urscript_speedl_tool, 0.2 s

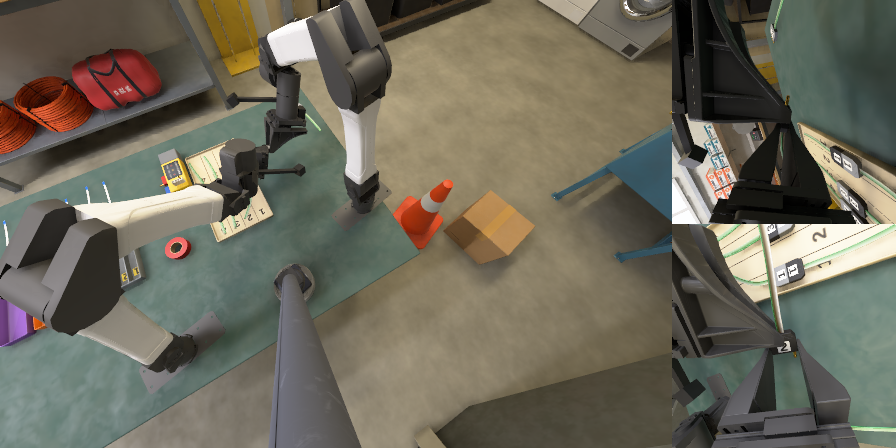R -192 526 448, -21 89 -39, -44 27 85, 33. L -203 525 433, -20 37 91, -27 87 -42, 8. Camera 619, 0 93 36, 100 0 0

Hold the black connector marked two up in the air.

speedl(in_tool([-0.020, 0.002, -0.012, 0.01, 0.03, 0.02]), a=5) # right
rq_move(88) # right
speedl(in_tool([0.000, 0.000, 0.000, 0.00, 0.00, 0.00]), a=5) # left
rq_move(255) # left
